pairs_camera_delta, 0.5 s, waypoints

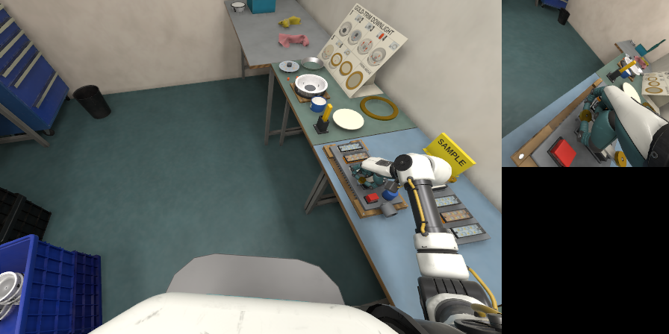R 404 53 751, 0 57 82, -52 -70 49, 8, tips 16 30 106, 23 62 108, 7 45 63, -10 43 56, -22 42 50. Base. Camera 709, 0 -57 -82

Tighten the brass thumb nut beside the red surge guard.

position x=-2 y=+1 z=-1 rotation rx=-0.1 ry=+6.1 rz=+9.0 grip=-8 thumb thumb_x=+9 thumb_y=+20 thumb_z=-11 index index_x=-1 index_y=-19 index_z=-11 middle middle_x=+0 middle_y=+0 middle_z=+0 ring ring_x=+0 ring_y=+0 ring_z=+0 little little_x=+0 little_y=+0 little_z=+0 | base forward=+0 left=+0 turn_left=+0.0
